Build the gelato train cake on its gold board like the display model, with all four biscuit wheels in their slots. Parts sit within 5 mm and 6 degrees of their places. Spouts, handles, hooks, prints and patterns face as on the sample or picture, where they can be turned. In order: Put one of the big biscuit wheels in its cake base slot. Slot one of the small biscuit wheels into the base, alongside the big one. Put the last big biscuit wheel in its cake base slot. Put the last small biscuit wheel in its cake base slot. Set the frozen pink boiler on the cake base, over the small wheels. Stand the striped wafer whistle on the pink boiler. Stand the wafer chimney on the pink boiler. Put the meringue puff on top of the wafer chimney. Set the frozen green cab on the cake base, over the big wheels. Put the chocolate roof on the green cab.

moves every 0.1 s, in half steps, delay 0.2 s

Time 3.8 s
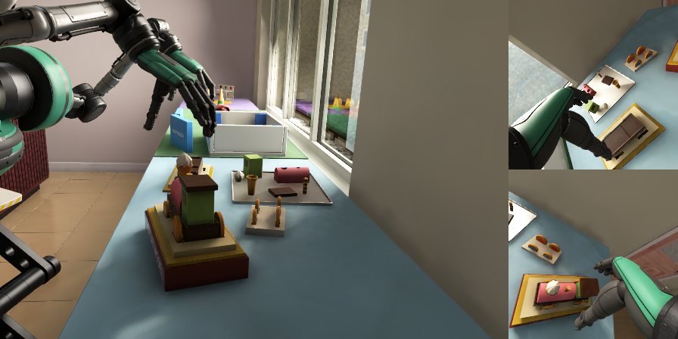C516 R465533432500600500598500482096t515488623i521606624m504606625r487607622l472604602e415503357 L454532548499600500401499517096t515512623i521394624m504394625r487393622l472396602e371541564

hold
R498494501 L498494501
R498480501e492478501 L498480501e509496497
R497464499499500498500e485458501 L497466499499500498500e513486495
R496452499e482446502 L496452499e509470497
R496448499e484448503 L494450500e512462498
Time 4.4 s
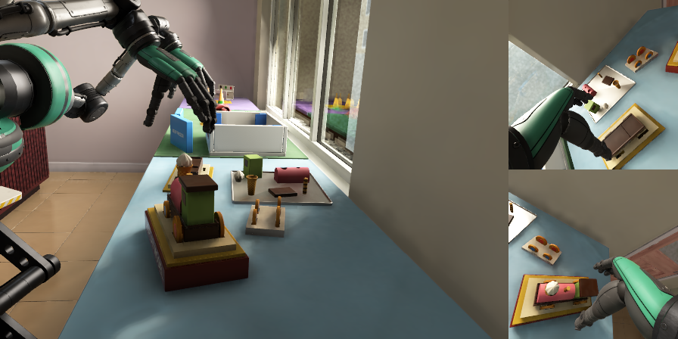C516 R465527432501600500598499482096t515488623i521606624m504606625r487607622l472604602e413498357 L454527548500600499401500517096t515512623i521394624m504394625r487393622l472396602e373539563

R498444501e483444506 L500444500e512456498
R502454499e484448503 L502452499e506456498
R502458499e486450503 L502456499e502458499
R500460500e488454502 L500460500e502462499
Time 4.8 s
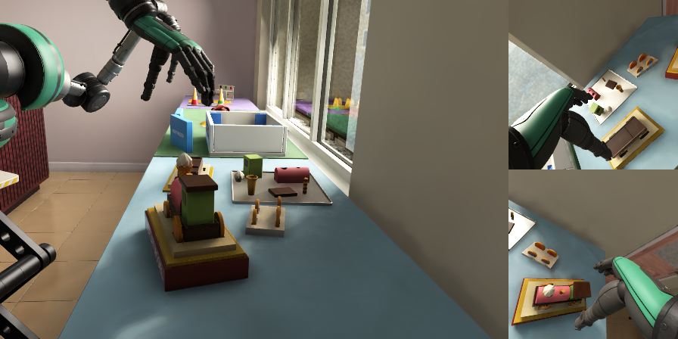C516 R465516432501600500598499482096t515488623i521606624m504606625r487607622l472604602e410486358 L453515548500600499401500517096t515512623i521394624m504394625r487393622l472396602e375530563

R500466500e490462501 L500466500e501466497
R502464499e491460503 L500464500e501464497
R502462499e491456503 L502460499e503464497
R502464499e491456503 L502462499e505466496
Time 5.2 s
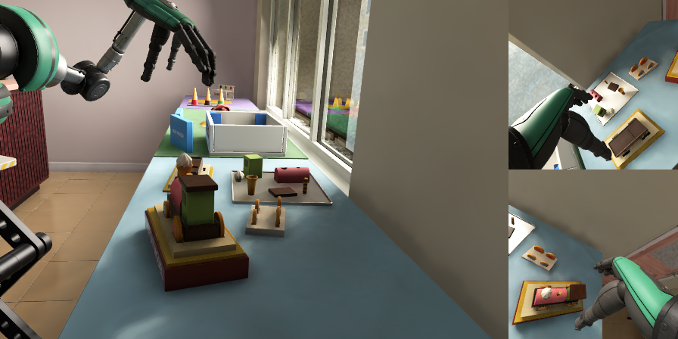C516 R465507432501600500598499482096t515488623i521606624m504606625r487607622l472604602e407476359 L453507548500600499401500517096t515512623i521394624m504394625r487393622l472396602e375522563

R502472499e492462501 L502470499e506472494
R500486500501500502500e496474499 L502486499501500502500e507488491
R502496499 Le508500493
hold
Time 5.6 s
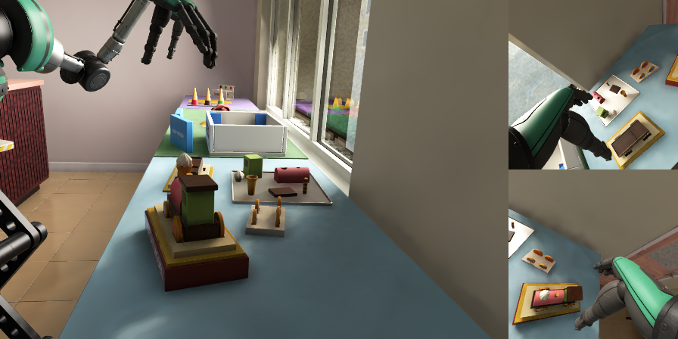C516 R465502432500600500598500482096t515488623i521606624m504606625r487607622l472604602e406468360 L454502548499600500401499517096t515512623i521394624m504394625r487393622l472396602e376516561

hold
hold
hold
B501500497
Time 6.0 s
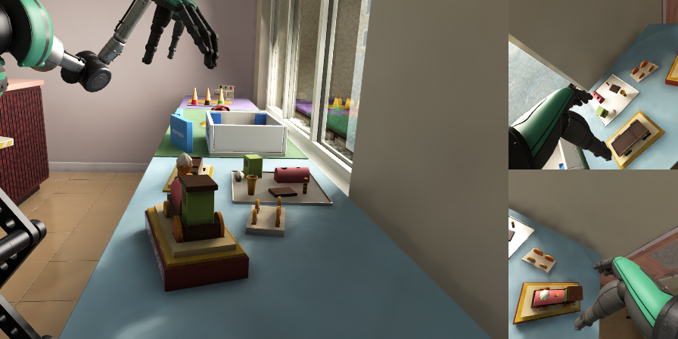C516 R465503432500600500598500482096t515488623i521606624m504606625r487607622l472604602e406468360 L454502548499600500401499517096t515512623i521394624m504394625r487393622l472396602e377516561

B504501488
B510502474
B516502459
B520502447
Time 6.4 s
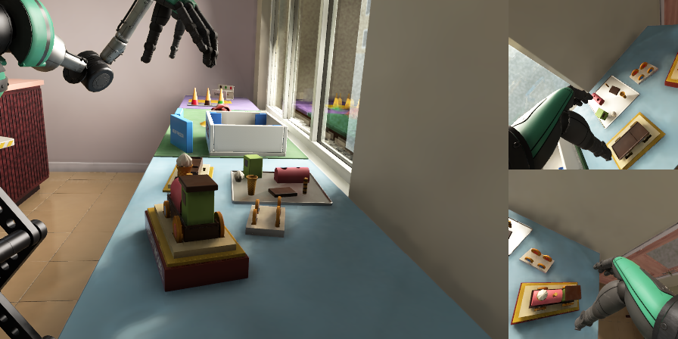C516 R467502426500600500597500477096t515488623i521606624m504606625r487607622l472604602e404468357 L461502542500600500403500522096t515512623i521394624m504394625r487393622l472396602e383516560

B523503438
B526503431
R497498499 B527503428
B526503428
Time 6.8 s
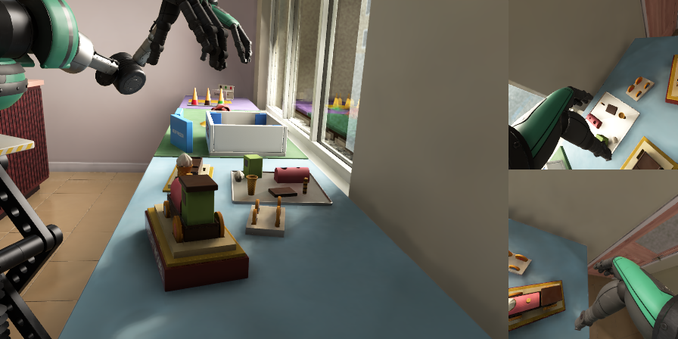C516 R473503405500600500592500461096t515488623i521606624m504606625r487607622l472604602e398468347 L487502520499600500408499538096t515512623i521394624m504394625r487393622l472396602e414516550

B525503431
B523502437
B520502447
B515502459
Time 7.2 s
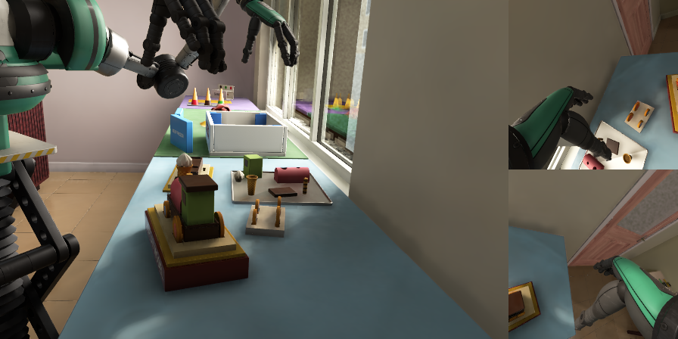C516 R473503375500600500581500441096t515488623i521606624m504606625r487607622l472604602e389468336 L513503484499600500419499558096t515512623i521394624m504394625r487393622l472396602e447516532

B510502473
B505501487
hold
hold
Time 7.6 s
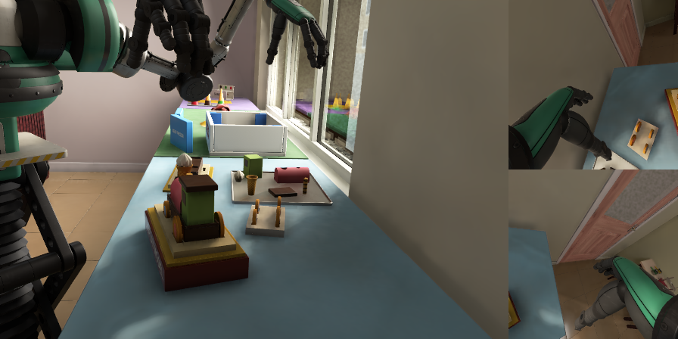C516 R472503366500600500577500436096t515488623i521606624m504606625r487607622l472604602e384468333 L520502471499600501423499564096t515512623i521394624m504394625r487393622l472396602e459516522

hold
hold
hold
hold
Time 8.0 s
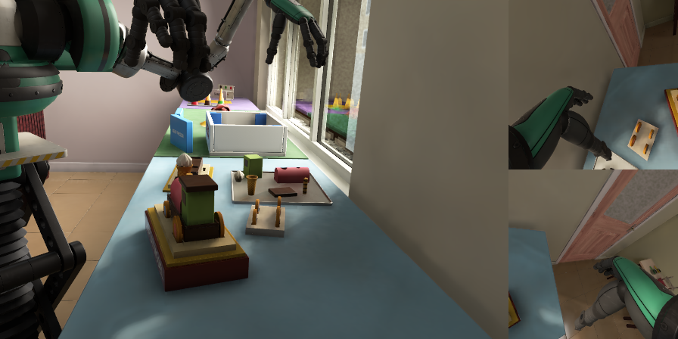C516 R472503366500600500577500436096t515488623i521606624m504606625r487607622l472604602e384468333 L519502472499600500423499564096t515512623i521394624m504394625r487393622l472396602e459516522

Li499500500m500513500r500505501
Li496500500m500539491r500528499l501515506
Li495500500m501557468r501560478l505546502
Li495500500m502547453r502559452l507563478
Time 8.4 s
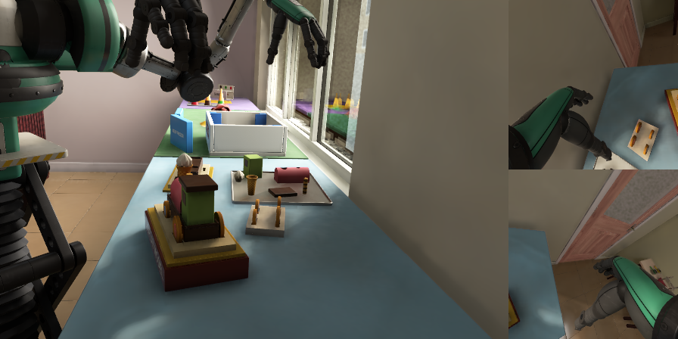C516 R472503366500600500577500436096t515488623i521606624m504606625r487607622l472604602e384468333 L519502472499600500423499564089t515512623i519395624m504421622r487411622l472404606e459516522

Lm502524459r504535447l506548454
Ll503520458
Ll501502479
Lr500500498l500499493
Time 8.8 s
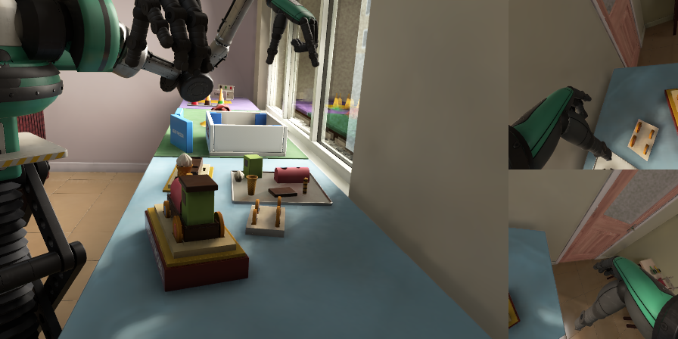C516 R472503366500600500577500436096t515488623i521606624m504606625r487607622l472604602e384468333 L519502472499600500423499564072t515512623i515395624m506456576r490460569l478462567e459516522

Lr500500499l500499497
Ll500499497
L499500503t500497501i500508502
L498502518497506499500t500492502i500514502l501500499
L495510534496514499500t500489501i500516501e486522503
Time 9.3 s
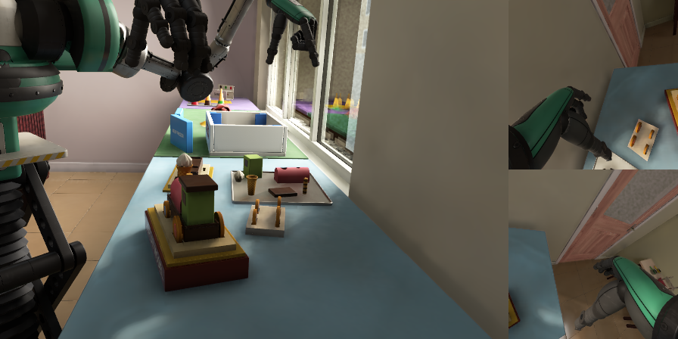C516 R472503366500600500577500436096t515488623i521606624m504606625r487607622l472604602e384468333 L519502472499600500423499564071t515512623i515395624m506457575r490460566l478461560e459517522

L496538531493522498500t500489501i500512500e472536506
L499566522491530499500t500490500i500503500e463546504
L499584515489534500500t500490500i500504500e459548504
L499590509487534500500t500497500i500506500e461548497
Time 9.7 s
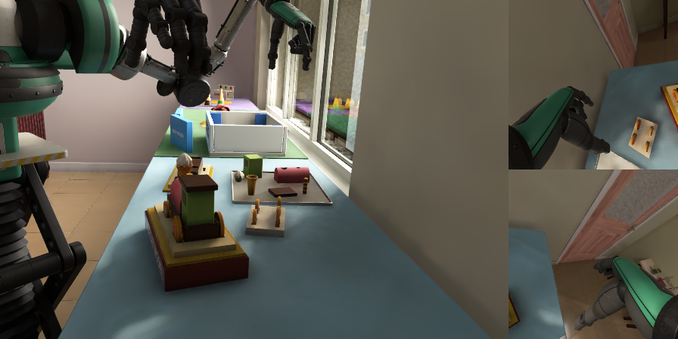C516 R472502366500600500577500436096t515488623i521606624m504606625r487607622l472604602e384468333 L519508477500600496431503573050t515500625i515413625m506457575r490460566l479461559e454524522

L500592506488534502500t501483500i502522498m500500497r500500498l500500498
L502592506488534502500t500499500i500501500m500499500r500501500l500500501
L499596504488534502500t500499499r500500501l500500501
L501594502490536501500t499502499i499491500m500500501r500500501l500500501
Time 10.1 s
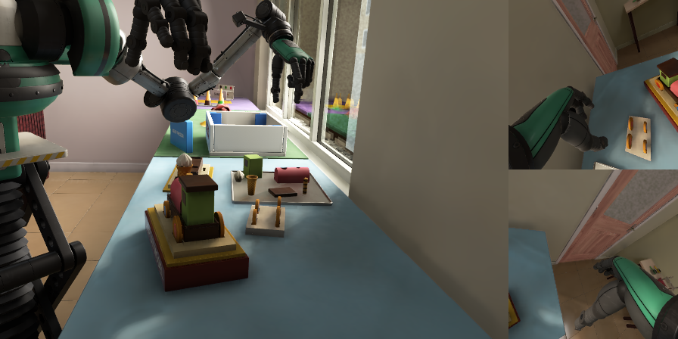C516 R472502366500600500577500436096t515488623i521606624m504606625r487607622l472604602e384468333 L519528479497599487452510587032t516488625i516426625m506457573r490460565l479461559e446534521

L501592504491536503500t500501500i500496500
L501592504489534504500
L501592502489534506500t500501500i500499500
L502590499489536506500e520490495
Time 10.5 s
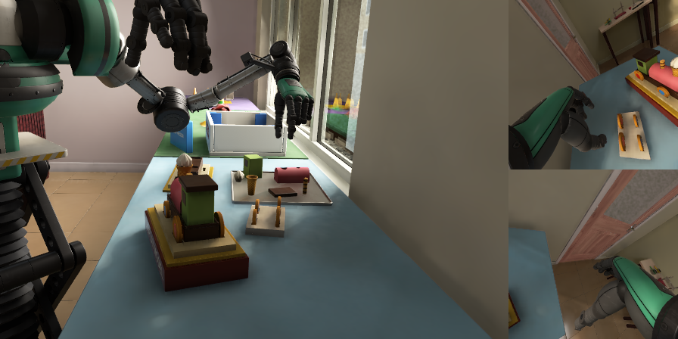C516 R472503366500600500577500436096t515488623i521606624m504606625r487607622l472604602e384468333 L518548480490597480477517596038t515490624i515417625m506456574r490460566l479461560e445538518

L503586501491534505500e525480500
L503580501493530505500e533484491
L503564501495524504500e531490481
L501546502494516502500e525494481
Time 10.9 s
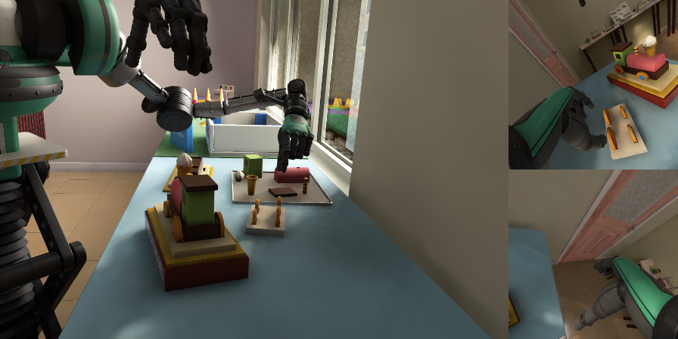C516 R472503366500600500577500436096t515488623i521606624m504606625r487607622l472604602e384468333 L518570480478595476503525597039t515490624i515416625m506456574r490460566l478461560e451535516

L500524500498508501500
L498508501500504500500
hold
L500498500
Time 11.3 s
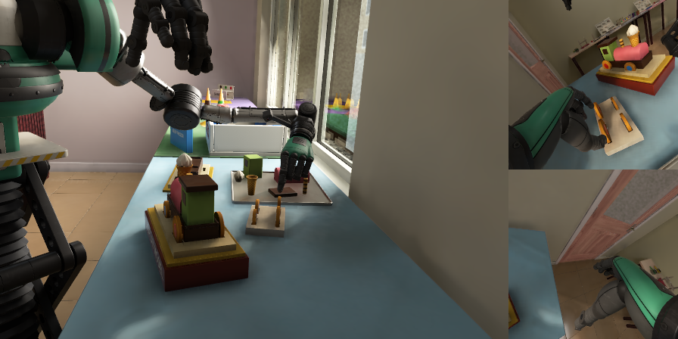C516 R472503366500600500577500436096t515488623i521606624m504606625r487607622l472604602e384468333 L518577480475594476511527596039t515490624i515416625m506456574r490460566l478461560e455534513

hold
L502510499
L501522497
L499530498500498500500
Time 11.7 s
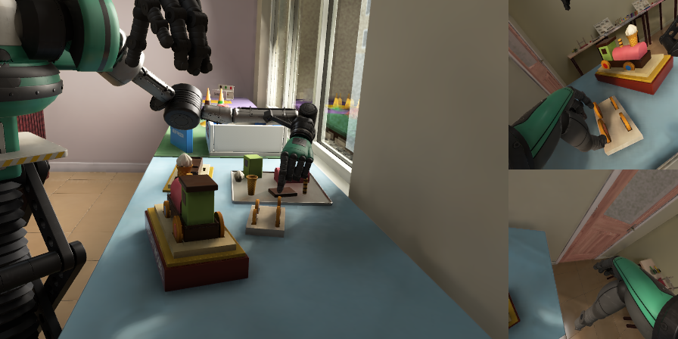C516 R472503366500600500577500436096t515488623i521606624m504606625r487607622l472604602e384468333 L518577480475594476511527596039t515490624i515416625m506456574r490460566l478461560e455534513

L500532500
L501530502
L500526500
L499516498
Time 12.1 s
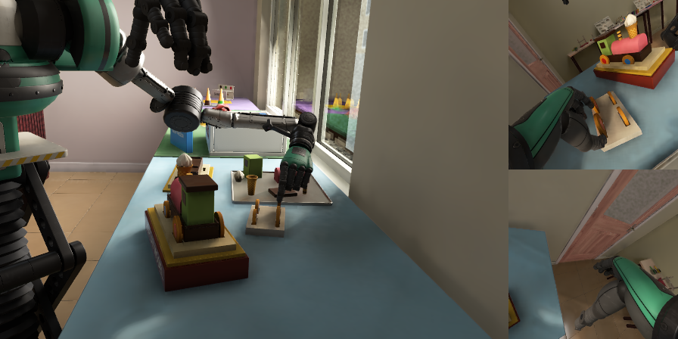C516 R472503366500600500577500436096t515488623i521606624m504606625r487607622l472604602e384468333 L518584480475594476510527596039t515490624i515416625m506456574r490460566l478461560e455536511

hold
hold
hold
hold
Lt500497500i500503500
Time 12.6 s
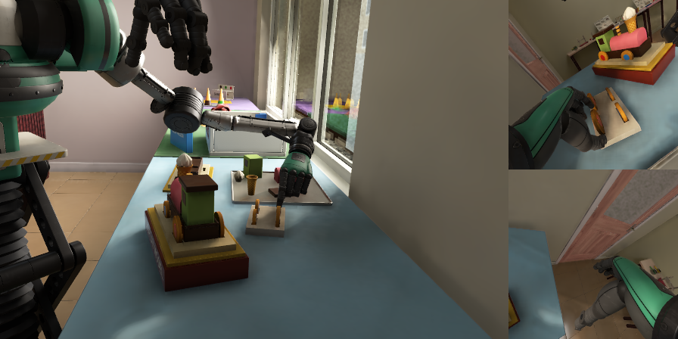C516 R472503366500600500577500436096t515488623i521606624m504606625r487607622l472604602e384468333 L518586480475594476510527596038t515490624i515417625m506456574r490460566l478461560e455536510

Lt500492500i500505500
Lt500490500i500505500
Lt500496500i500505500
Lt500502500i500501500
Lt500498500i500505500r500500499
Lt501492499i501508499m500500497r500500497l501500497
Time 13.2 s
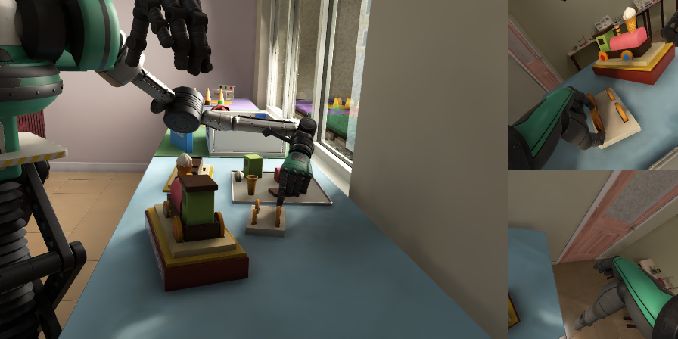C516 R472503366500600500577500436096t515488623i521606624m504606625r487607622l472604602e384468333 L518586480475594476510527596031t515485625i515421625m506456574r490460566l478461560e455536510

Lt501490499i501510499
L498496501t501489499i501510499m500500497r500500497
L498484501t500489499m500500497r500500497l501500497
L499468503m500500497
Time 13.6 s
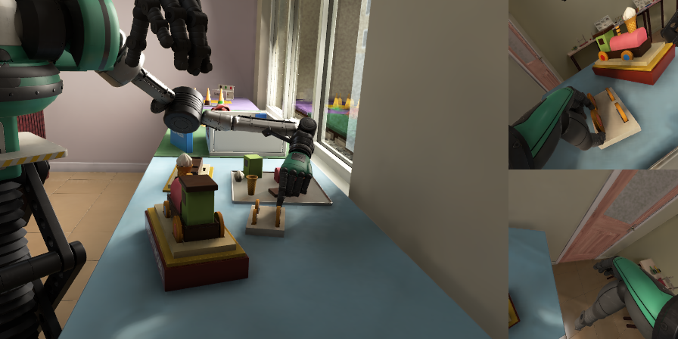C516 R472503366500600500577500436096t515488623i521606624m504606625r487607622l472604602e384468333 L518586480475594476510527596030t515485624i515423625m506456571r490460563l479461557e455536511

L491450510502498499500m500500497r500500497
L478442522504496499500i501511499m500500497r500500497l500500498e471486544
L461444541504496499500e455480558
L446452557504496501500m500500497r500499497l500500498e443478562
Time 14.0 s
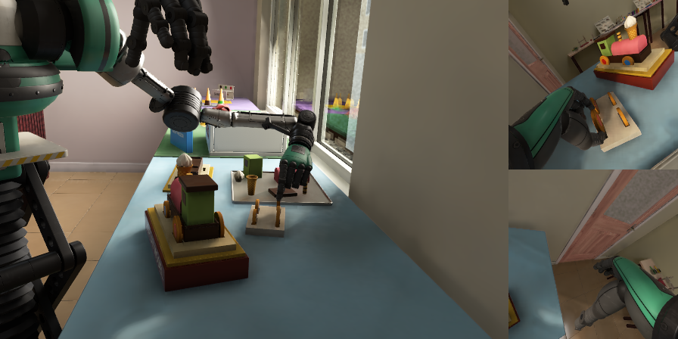C516 R472503366500600500577500436096t515488623i521606624m504606625r487607622l472604602e384468333 L517578481476594477509526596030t515484625i515423625m506456568r490460560l479461555e451534516

L437466567504496501500e434480559
L433478570504496501500e430478554
L432486571503496501500t501489498m500499498r499499499l500499499e430474548
L430492573503496501500e431478539
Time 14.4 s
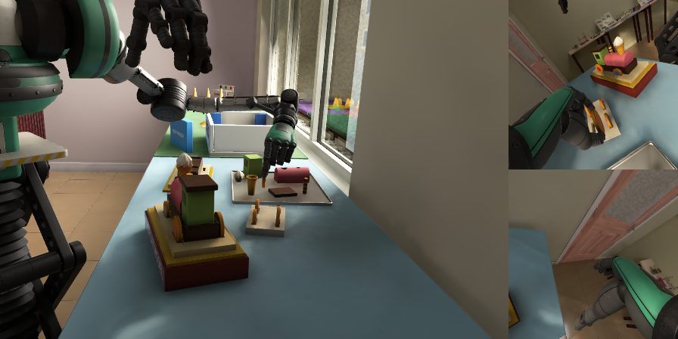C516 R472503366500600500577500436096t515488623i521606624m504606625r487607622l472604602e384468333 L505569494478595479506522597030t515484625i515423626m506456565r491460557l479461552e437530529

L430496573505496502500e433488526
L430500573505496502500r500498499l500499499e436498516
L432500573504496501500e438498511
L431504575504496501500
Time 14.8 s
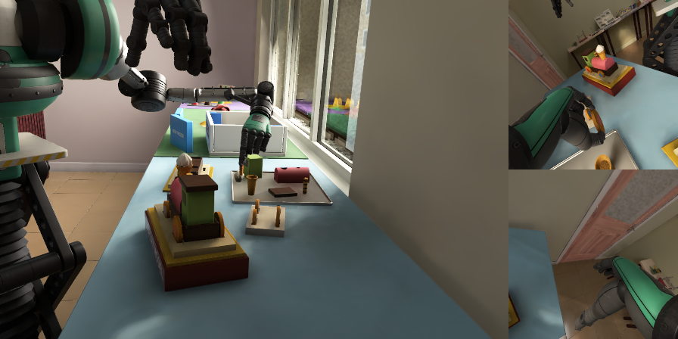C516 R472502366500600500577500436096t515488623i521606624m504606625r487607622l472604602e384468333 L491567510478596481502520598030t515484624i515423626m506455563r490459557l478460552e422527536

L430504573504496501500
L432508571505496502500
L437510567505496502500
L443512560504496501500
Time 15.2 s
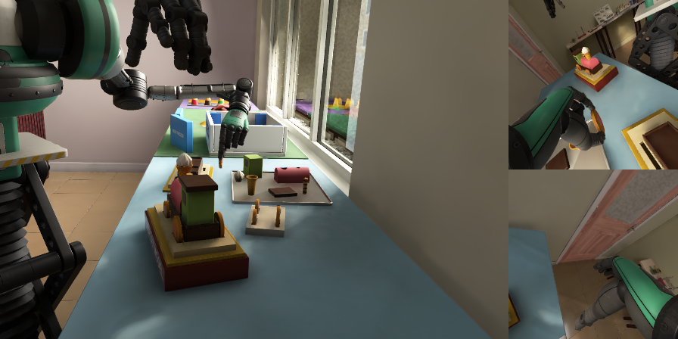C516 R472503366500600500577500436096t515488623i521606624m504606625r487607622l472604602e384468333 L476568526479596484499517599030t515484624i515423626m506455563r490457556l478459551e409527537

L458518544e473490503
L473520531503498501500
L486514515
hold
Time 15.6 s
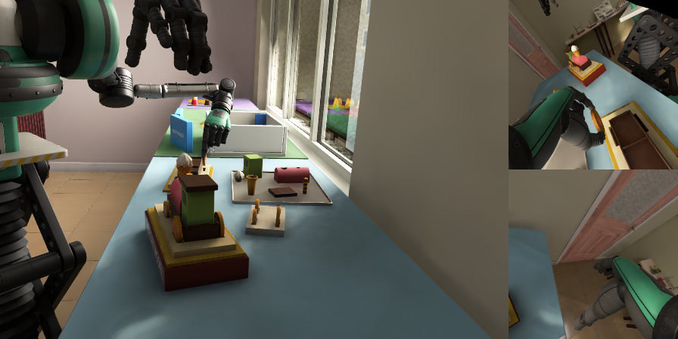C516 R472503366500600500577500436096t515488623i521606624m504606625r487607622l472604602e384468333 L465571538480597485497514599030t515484624i515423626m506455563r490457556l478459551e403525537

hold
hold
L501514497501500502500
L501528497t502490499i500510498l500499500
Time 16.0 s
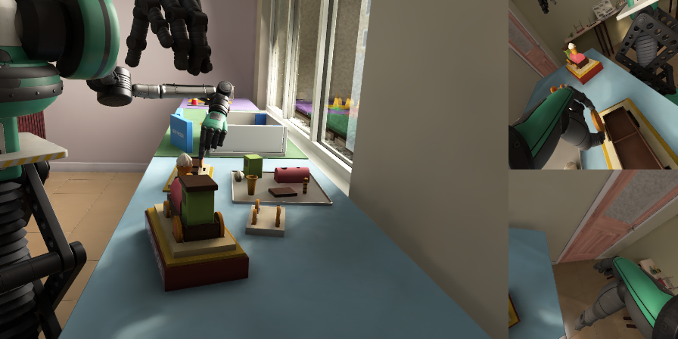C516 R472503366500600500577500436096t515488623i521606624m504606625r487607622l472604602e384468333 L464572539479597486496514599030t515484624i515423626m506455563r490457556l478459551e402525537

L502532499
L500530500501500502500
L500528500
L500526500
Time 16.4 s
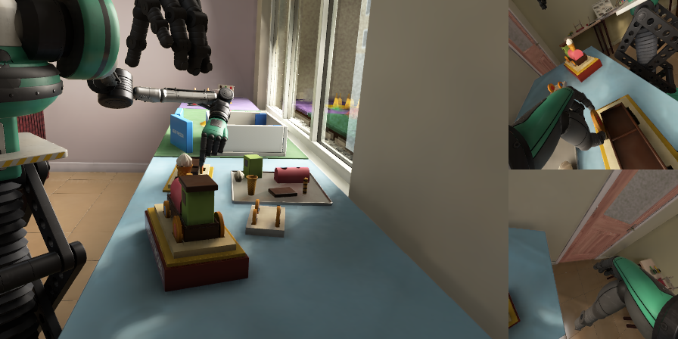C516 R472503366500600500577500436096t515488623i521606624m504606625r487607622l472604602e384468333 L464579539478596486496513599030t516484624i514423625m506455563r490457556l478458551e404527536

L500526500
L500524500
L500514500
Lt499489499
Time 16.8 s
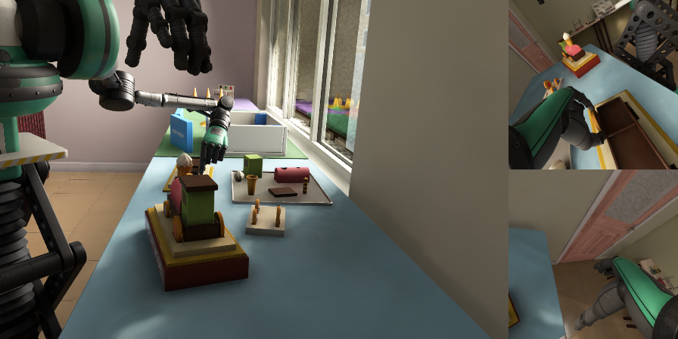C516 R472503366500600500577500436096t515488623i521606624m504606625r487607622l472604602e384468333 L464585539477596486496513599030t516484624i514423625m506455563r490457556l478458551e405528536

hold
hold
L500498500t500494500i501505500
Lt501500500i500501500
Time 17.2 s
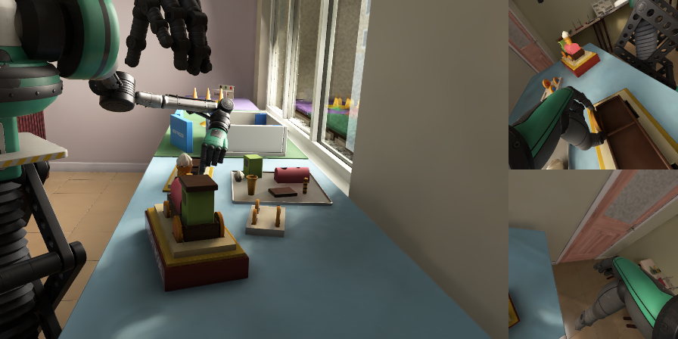C516 R472503366500600500577500436096t515488623i521606624m504606625r487607622l472604602e384468333 L464585539478596486496513599030t515485624i514423625m506455563r490457556l478458551e405529536

L502498499t501501500i500499500
Lt501502500i500499500
Lt500502500i500498500
Lt500503500i500497500
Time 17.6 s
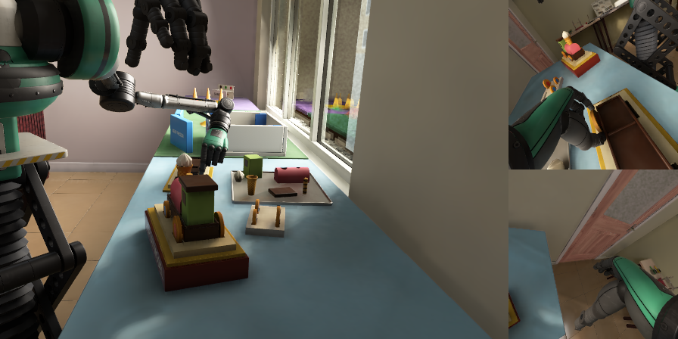C516 R472503366500600500577500436096t515488623i521606624m504606625r487607622l472604602e384468333 L464585539478596486496513599033t516486625i514422625m506455563r490457556l478458551e405528536

Lt500505500i500494500m500501504r500501504l501502502
L500496500m500502507l500501503
L500484500t499503500m500502507r500502507l501502506
L499470498m500500506l500501504
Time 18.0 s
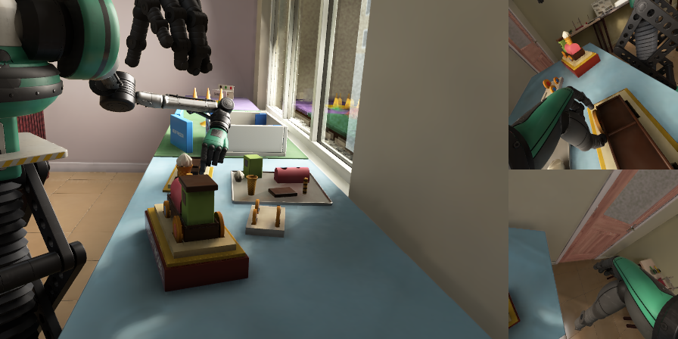C516 R472503366500600500577500436096t515488623i521606624m504606625r487607622l472604602e384468333 L464584539478596486496513599039t516491625i514416625m506457566r490458559l478459553e405528536

L506462487503502501500m500499505r500500503
L517462475r500500502l500500502
L532470453502504499500r500500502
L548480432504504499500e523502500
